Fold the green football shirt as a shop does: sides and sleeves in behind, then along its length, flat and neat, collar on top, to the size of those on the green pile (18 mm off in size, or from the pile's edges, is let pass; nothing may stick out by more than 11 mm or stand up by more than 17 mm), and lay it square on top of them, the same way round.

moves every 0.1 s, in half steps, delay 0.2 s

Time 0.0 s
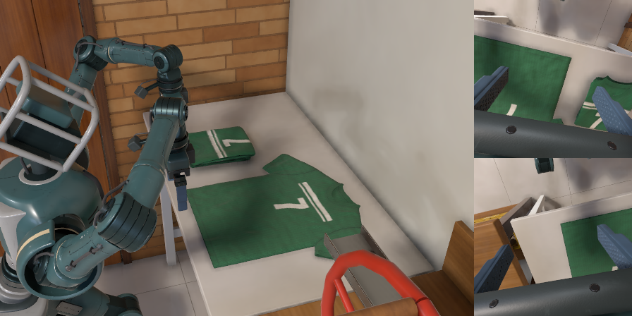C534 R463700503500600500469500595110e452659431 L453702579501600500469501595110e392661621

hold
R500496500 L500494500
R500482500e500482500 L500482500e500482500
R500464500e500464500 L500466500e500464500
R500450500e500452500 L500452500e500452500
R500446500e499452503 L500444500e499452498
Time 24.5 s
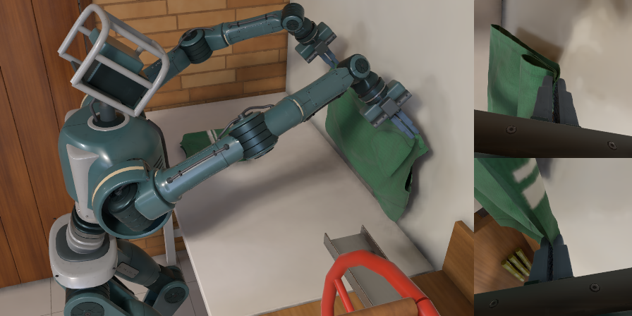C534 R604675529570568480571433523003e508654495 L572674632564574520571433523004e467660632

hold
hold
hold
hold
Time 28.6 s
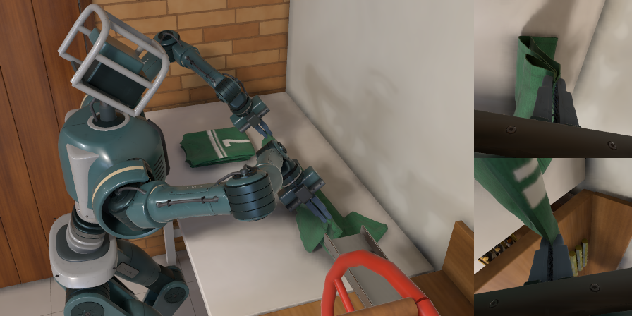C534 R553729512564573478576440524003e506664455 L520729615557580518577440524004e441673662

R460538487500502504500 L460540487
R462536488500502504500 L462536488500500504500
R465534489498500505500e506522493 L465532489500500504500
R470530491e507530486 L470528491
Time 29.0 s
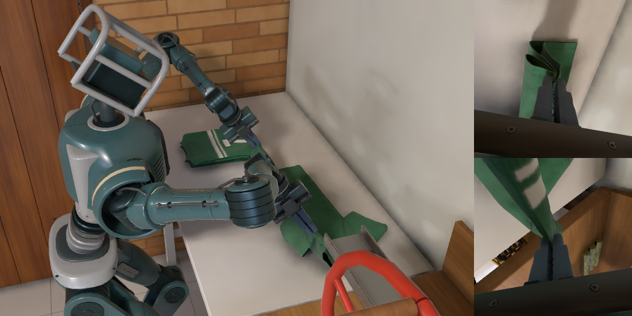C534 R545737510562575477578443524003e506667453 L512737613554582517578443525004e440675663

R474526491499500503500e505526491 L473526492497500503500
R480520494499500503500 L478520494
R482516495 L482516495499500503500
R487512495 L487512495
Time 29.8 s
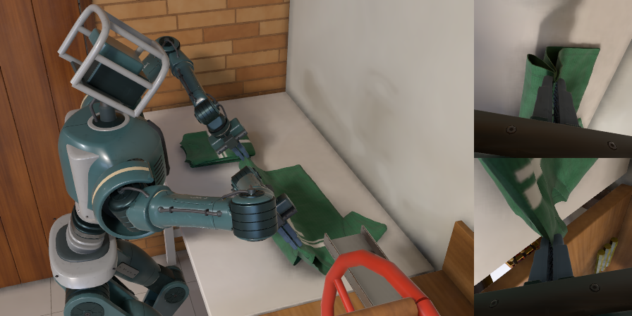C534 R537745507560576476580445525003e508672452 L504745610552584516580445525004e440679664

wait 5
R499504498 L500504500501500497500
R497508499501500497500 L498508501
R497514497503500492500 L496514500502500495500
R495518498504500489500 L495518498502500490500
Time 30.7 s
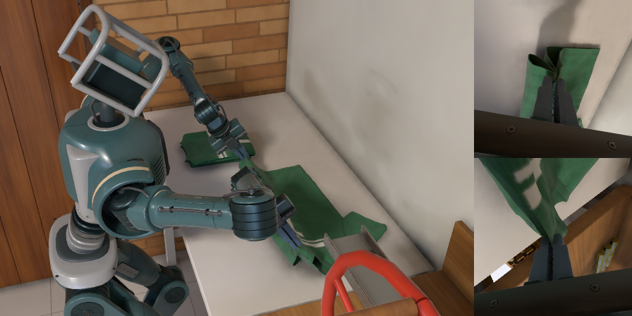C534 R537745507560576476580445526003e508672452 L504745610553583517579445525004e440679664

R492522497504500489500 L492524497503500488500
R488524498503500488500 L489524496503500488500
R486528497502500490500 L485526496504500489500e510518498
R485528496503500492500 L485526496503500492500e510516498
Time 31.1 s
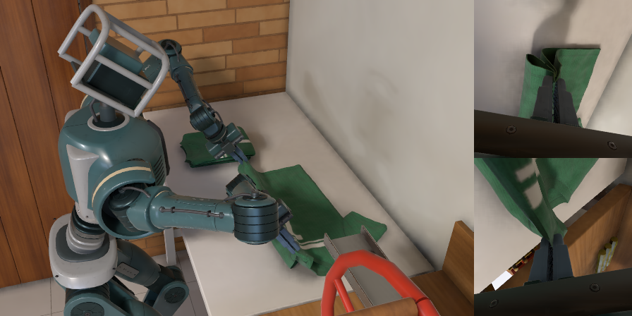C534 R536748507565573478576439524003e509675452 L503748610558580518576440524004e441682665

R484524494 L484524494e508514499
R480522494 L482522493
R477518492499500503500 L478520494499500503500
R475518493498500505500 L475518493498500505500
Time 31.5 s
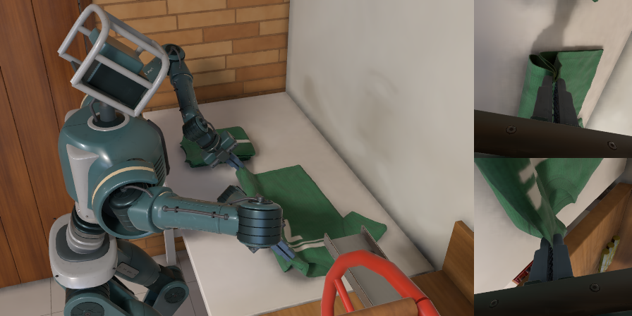C534 R533754506569569480572435523003e510679453 L500754609562576520572435523004e443685664

R474516491497500508500 L473516492497500508500
R472516490496500511500 L470516491498500510500
R472516490497500512500 L470516491498500512500
R473518492497500512500 L472516490497500512500
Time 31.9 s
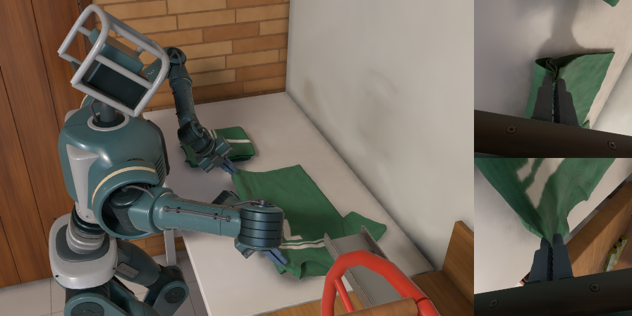C534 R528757504567571479574437524003e511681454 L495758607560578519574438524004e443688664

R473518492497500512500 L474518491497500512500
R473518492497500512500 L475518493497500512500
R474518491497502512500e499520494 L477518492497500512500
R477518492495502513500e500524491 L478516494495500513500
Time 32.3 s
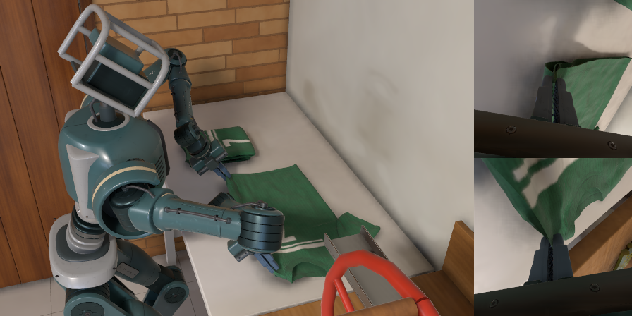C534 R522761502561576477579444525003e511683453 L490761605553583517579444525004e443689664

R482514493495500513500 L480514494497500512500
R487512495496500511500 L482512495496500511500
R489508496499500507500 L488510497497500508500
R493506499500500504500 L493506499498500505500
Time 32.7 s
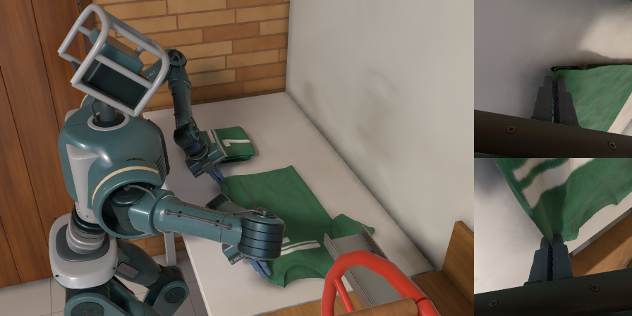C534 R518764501554580474584453527003e511686452 L485764604545588515584452527004e443690664

hold
hold
L500500500
hold
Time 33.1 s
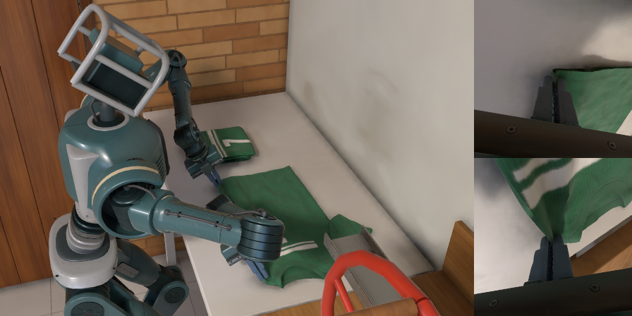C534 R516766500551582474586456527003e511687452 L483766603542590513586456527004e443690665

hold
R500498500497500503517 L500498500500500504516
R500494500497500508529 L500494500499500507528
R497492499498500510500 L500492500497500508500
R497492499498500510529 L497492499496500511524e497480499
R497492499497500508500 L497492499498500510500e501480497
R499492498497500508519 L499492498498500510514e501488497
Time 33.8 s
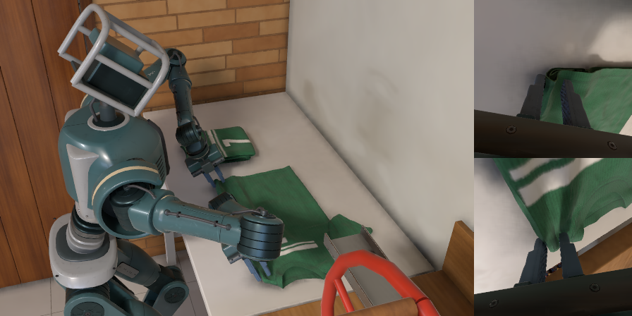C534 R516765500546584472588461528026e511685451 L483765603538592512588461528031e442688665

R499492498498500510500 L497492499497500508500e494492502
R498492501498500510500 L498492501497500508500
R498488501498500510500 L498490501498500510500
R497486499498500510500 L500486500498500510500
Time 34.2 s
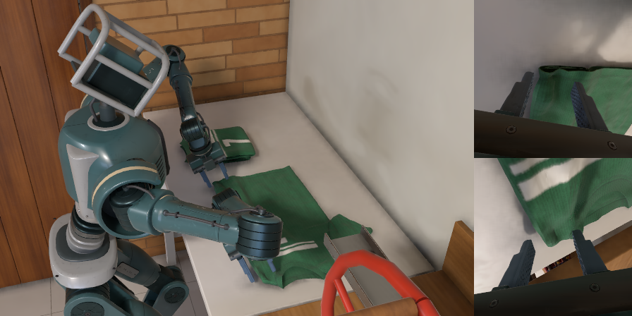C534 R515763500542586471590466528050e510684451 L483763603532594510590466528050e442686664

R499486498499500507500 L497484499497500508500
R500484500500500504500 L500484500498500505500
R503476501501500506500 L502478499498500505500
R503470501502498510500 L503470501499500507500
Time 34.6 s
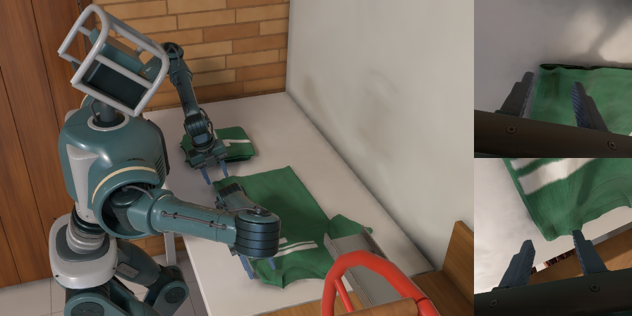C534 R515760500536588469592473529050e509682449 L482760603526596508592473529050e441683665

R504462500506498513500 L505462502498500510500
R507462501506498513500 L508462503497500512500
R512468503507498512500 L512468503496500511500
R518478505507498512500 L516478506498500510500
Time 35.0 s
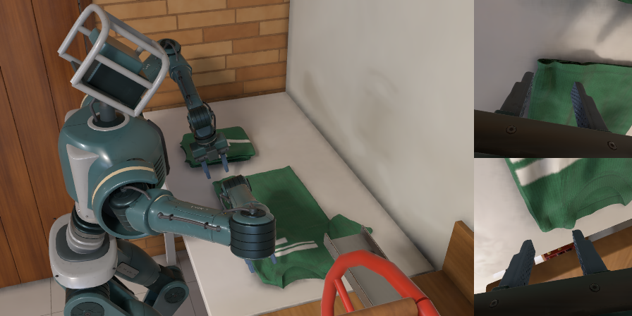C534 R516753500529591472593479529050e505679444 L483754603520598506593479529050e440679665

R526482509507498512500 L526482509499500507500
R536484513509498511500 L535484511499500507500
R544486516510498509500e497494499 L543488514498500505500
R548488516508500509500e502492506 L548490514498500505500
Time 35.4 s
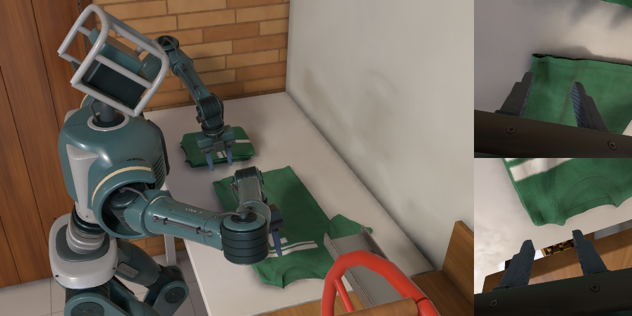C534 R519749501522595477594485530050e503678442 L486749604514599505594485530050e440678664

R552492519508500509500e508494514 L553492516499500507500
R554494520508498509500 L555492517499500507500
R552496519510498509500 L553494516498500505500
R551496517510498509500 L550496515498500505500e524498485
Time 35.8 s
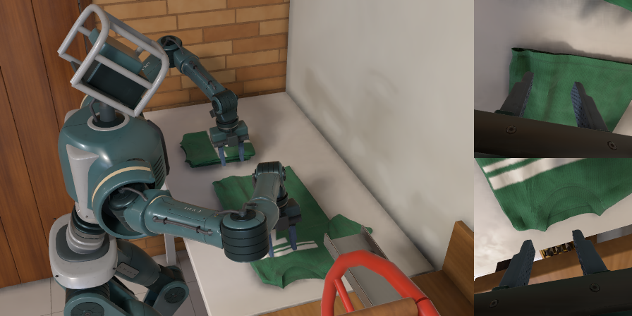C534 R529747505515597483595490529050e504677443 L496747608509600503595490530050e443677662

R547498517508500508500 L548500514498498505500e527498482
R545502518507500506500 L548504514e525498483
R544506516507500506500 L543508514499500503500e524506485
R543510514507498506500 L543510514499500503500
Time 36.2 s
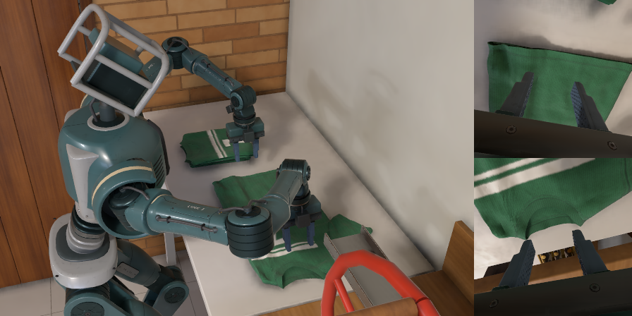C534 R539746509509599490595495530050e506678446 L507746611505600502595495530050e449677659

R541516515506498504500 L543514514499500503500
R541520515506500504500 L540520513499500503500
R540520513506500504500 L540520513
R539522514506500504500 L538522512501500502500
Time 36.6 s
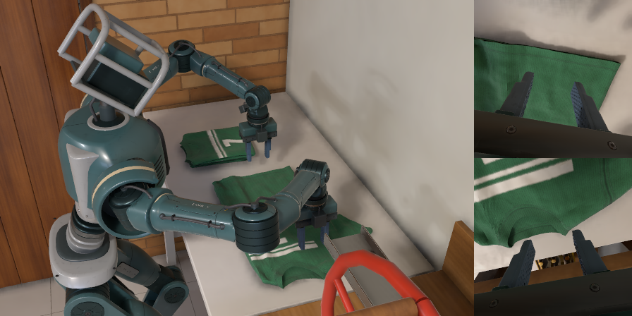C534 R548748512505600494595497530050e509679451 L516748614502600501595497530050e454679656

R532520512506500504500 L533520510501500502500
R526520510 L527520508499500503500
R520514506503500501500 L520514506
R513510505 L513510505
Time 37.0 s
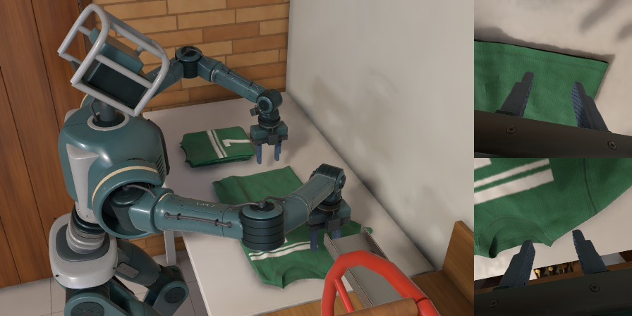C534 R556752515501600499595499530050e512683456 L523752616500600501595499530050e459682652

hold
hold
R500500500501500502500
hold
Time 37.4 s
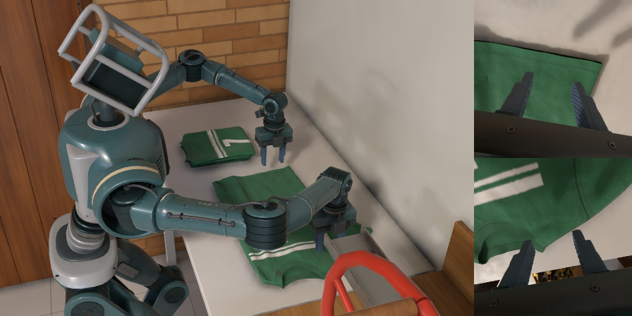C534 R559755516501600500595500530050e514684458 L526755617500600500595500530050e461684651

R500500500500500500500
hold
hold
R500506500 L500504500
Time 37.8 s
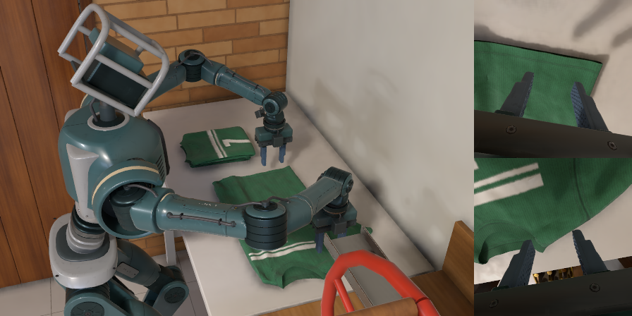C534 R559754516500600500595500530050e514684458 L526755617500600500595500530050e461684651

R502512499 L500512500
R502520499 L499520503
R503524501 L499526503
R503528501500498500500 L499528503500498500500e500506500
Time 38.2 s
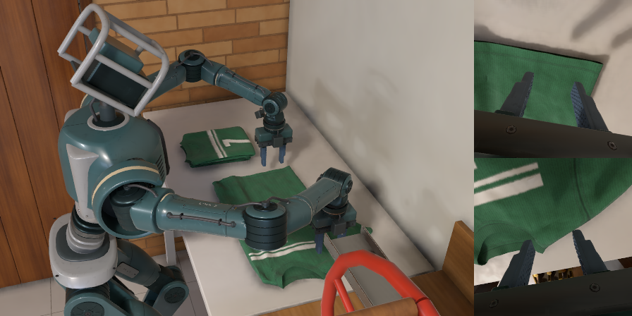C534 R559756516500600500595500530050e514685458 L526756617500600500595500530050e461685651

R503530501 L498528501
R503532501 L498528501
R503530503 L497530503
R503528501500498500500 L497530503
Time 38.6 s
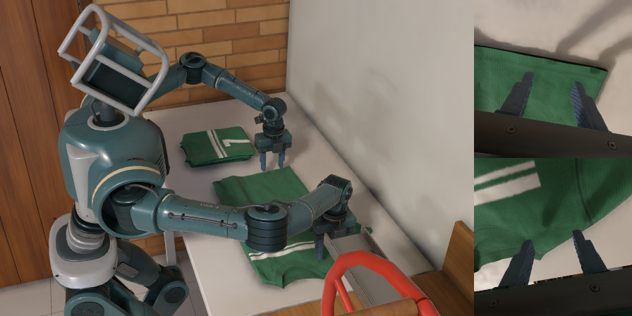C534 R559761516500600500595500531050e514688459 L526761618500600500595500531050e461687651

R502526499 L497526503500498500500
R502522499 L499520503
R503516501 L501516502
R501508502 L500508500
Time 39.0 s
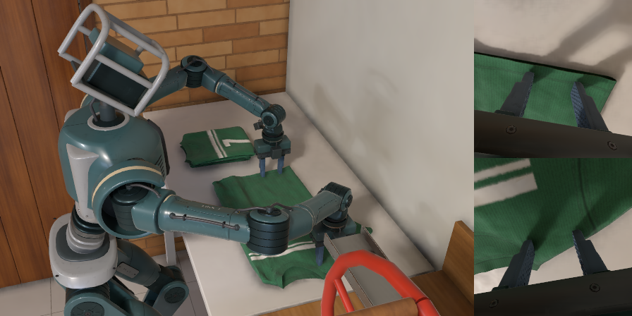C534 R560767516500600500595500532050e515690461 L526767618500600500595500532050e462690651

hold
hold
R497502499500500500494 L497504499500500500495
R497502499500500500490 L496504500500500500490
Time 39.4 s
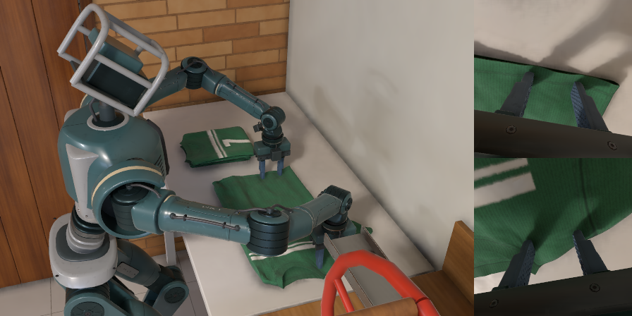C534 R560769516500600500595500532050e515691461 L526768619500600500595500532050e462691651

R495504498500500500490 L495504498
L496504500501500502497
R495502498 L493504499
R495504498500500500494 L493504499500500500497
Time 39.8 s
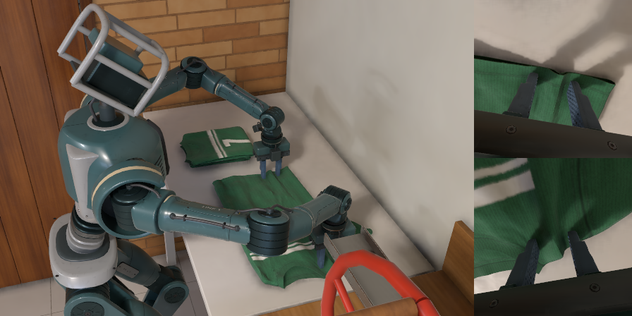C534 R560769516500600500595500532038e515691461 L525768618501600500595499532040e461691651

R495504498
R497502497500500500497 L496504500501500502495
R497504497 L495504498
R497504497500500500496 L493504499500500500497
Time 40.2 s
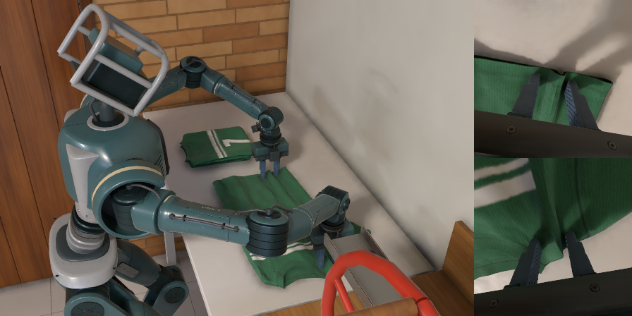C534 R559769516500600500595500532032e515691460 L524768618501600500595499532034e461690652

R495502498
R495504498500500500496 L494504501498500501496
R495504498 L495504498
R495502498498500501496 L495504498501500502496
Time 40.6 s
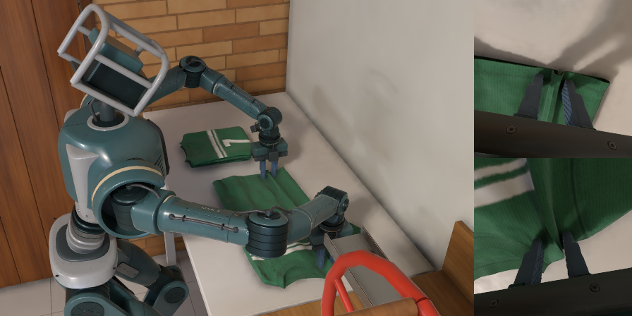C534 R558769516500600500595500532026e514691459 L523768618501600500595499532026e460690652

R494504496 L493504499
R497504497500500500497 L493504499501500502496
R495502498 L493504499
R495504498500500500495 L495504498500500500495
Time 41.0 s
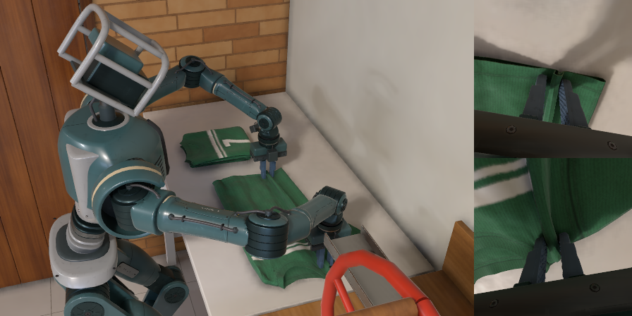C534 R557769515500600500595500532015e514691458 L522768617500600500595500532015e460690653

R495504498 L493504499
R497504497500500500495 L493504499500500500495
R494504496501500502495 L493504499501500502495
R494504496 L493504499
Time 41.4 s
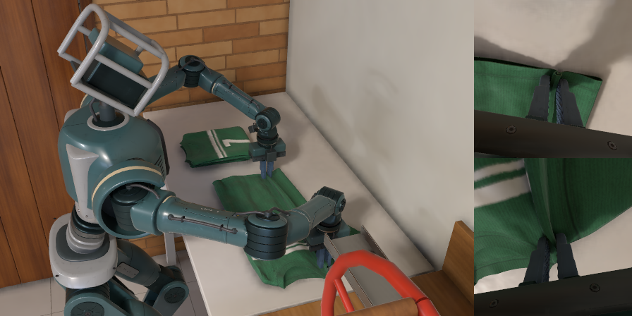C534 R556769515501600500595499532010e514691458 L522768617501600500595499532011e460690653

R495504498e501494502 L493504499
R495504498
L496504500
hold
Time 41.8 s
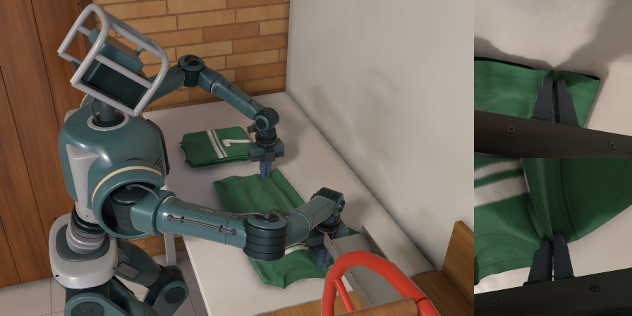C534 R555769515500600501595500532004e514690457 L521768617501600500595499532004e459690653

R499504498498500501500
hold
hold
R499498498 L497500499
R497494499 L497498499
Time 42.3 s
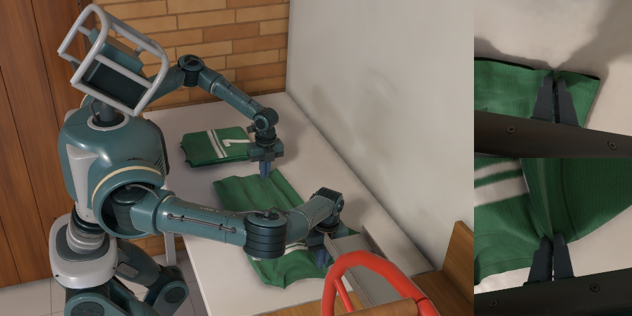C534 R555769515500600500595500532004e514690457 L520768617501600500595499532004e459690653

R497488499 L497492499499500503500e498492501
R497484499 L497486499e501486497
R497482499498500501500 L497482499
R497480497499500503500 L495478498
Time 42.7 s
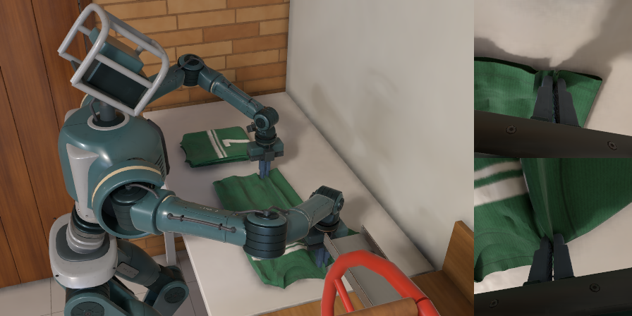C534 R554767514500600500595500532004e513689456 L520767617499600500595501532004e459688653

R495474498499500503500 L495474498499500503500
R492470497499500503500 L493472499
R492468497499500503500 L492468497500500504500
R490466498500500504500 L489466496498500505500
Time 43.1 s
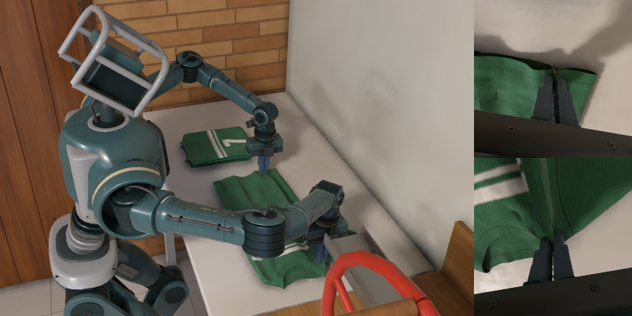C534 R553763514499600499595502532004e513688456 L519763616498600500595502532004e458687654

R488466497498500505500 L488464497
R487466495498500505500 L488464497498500505500
R487466495498500505500 L485466496498500505500
R484464494498502505500 L484466494498500505500
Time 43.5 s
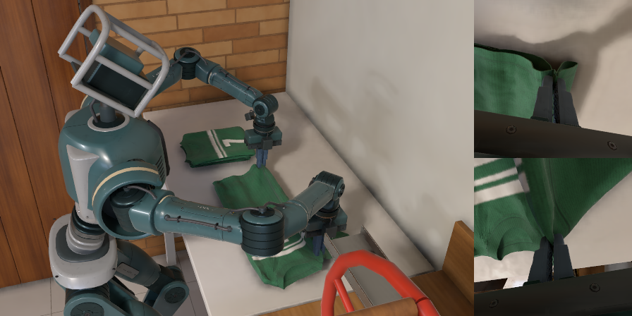C534 R551756513496600498595505532004e512685454 L517755616496600499595504532004e457684654

R482466495498500505500 L482466495498500505500
R481466495498500505500e493480494 L482468495499500507500e496478500
R480468494499500507500 L480468494499500507500e492478501
R479468492497500508500 L477468492498500505500
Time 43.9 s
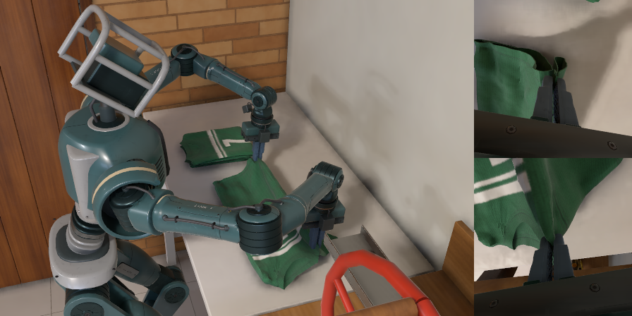C534 R548748512492600497594508532004e511682453 L513748614492600497594509532004e455681655

R476470491 L477470492498500505500
R475470493498500505500 L477470492498500505500
R474472491498500505500 L474472491498500505500
R474474491498500505500 L473474492498500505500
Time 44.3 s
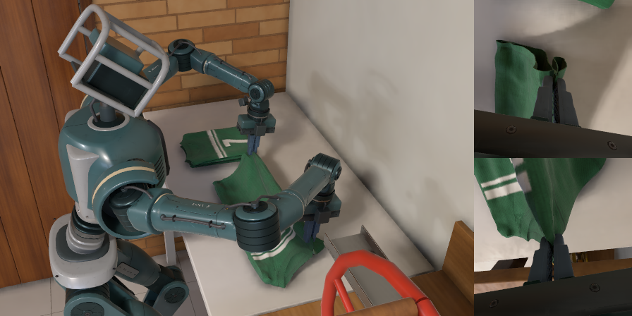C534 R543742511488599496594513532004e509679451 L509742613488599496594513532004e453677656

R472476490498500505500 L472474490499500507500
R470476491498500505500 L472476490
R471476489498500505500 L472476490500500504500
R469478489498500505500 L470478491498500505500
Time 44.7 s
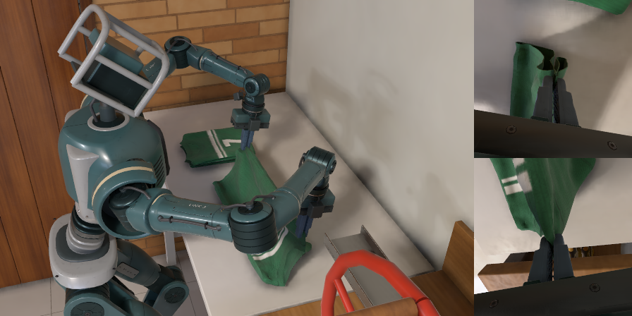C534 R538736509484599495593517532004e507677449 L503736611484599495593517532004e451675657

R469480489498500505500 L469480489498500505500
R469482489500500504500 L467482488498500505500
R467482490500500504500 L467482490e483488507
R467484488498502505500 L469482489499500503500e485484505
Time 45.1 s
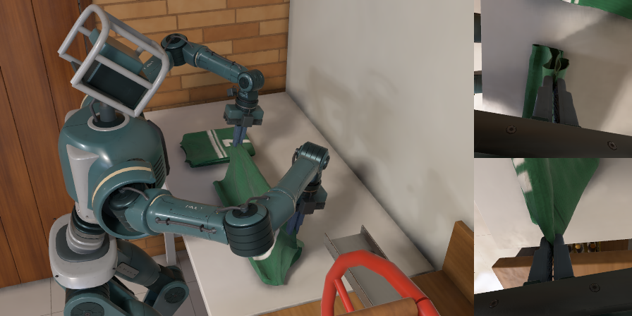C534 R531732507481598493593520532004e505676446 L497732609481598494593520531004e448674658

R467484488 L469484489500500504500
R467484490497500503500 L467486488498500505500
R470486491 L469488489
R473490492500500504500e488492488 L472488490499500503500
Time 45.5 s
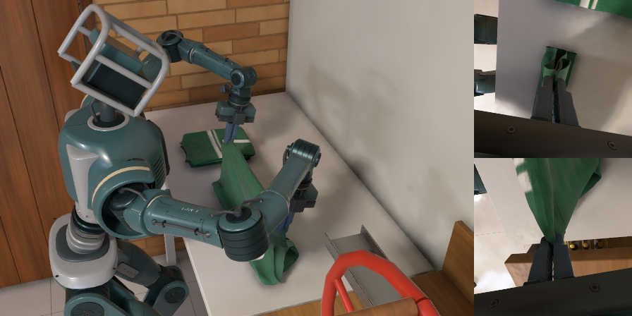C534 R524728504478597492592523531004e502675441 L489728606478597493592523531004e445671660

R476492491500500504500 L475490493500500504500
R479492492 L478492494
R482494493499500503500 L482496495499500503500
R485496496 L486496493
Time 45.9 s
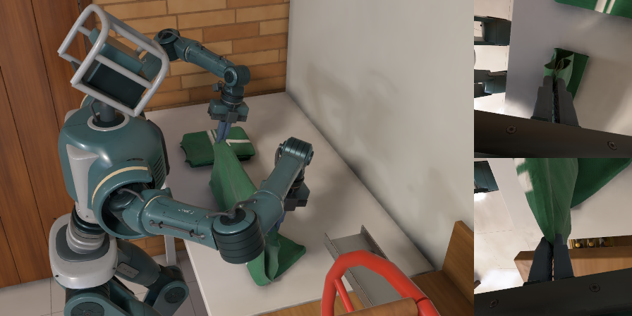C534 R519726502477597492592525531004e500674439 L484726605476597492592525531004e443671660

R489498496 L489496496
R492498497 L492498497
hold
hold
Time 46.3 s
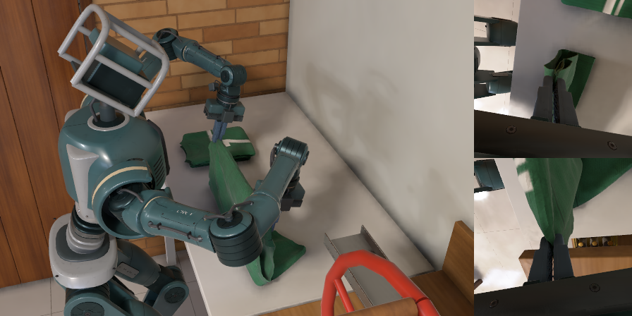C534 R516725501476597492592526531004e499674438 L481725604476597492592525531004e442671661

hold
hold
hold
hold
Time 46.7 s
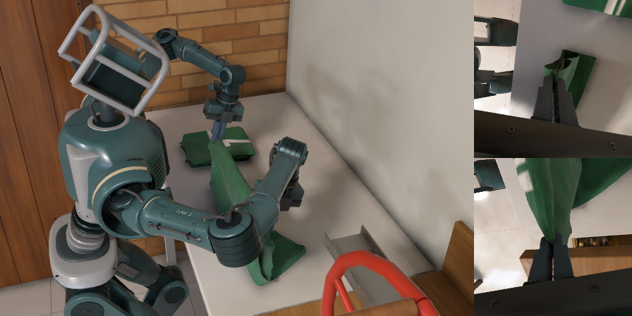C534 R516725501476597492592526531004e499675437 L481725603476597492592525531004e442671661

hold
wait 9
R498498501 L498498501
R497496499 L497496499
R495492498499500503500 L495492498499500503500
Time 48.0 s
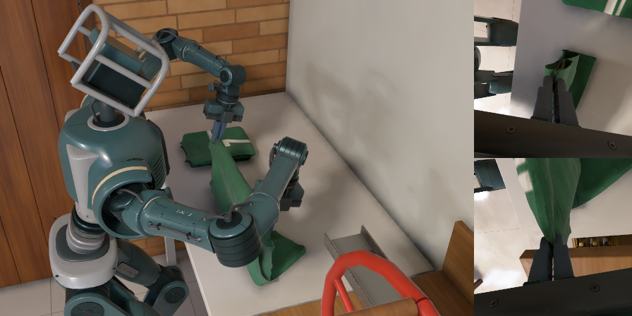C534 R516725501476597492592526531004e499675437 L481725603476597492592526531004e442671661

R495490498 L493490499
R493488499 L493488499
R492488497 L493488499499500503500
R492488497499500503500 L492488497
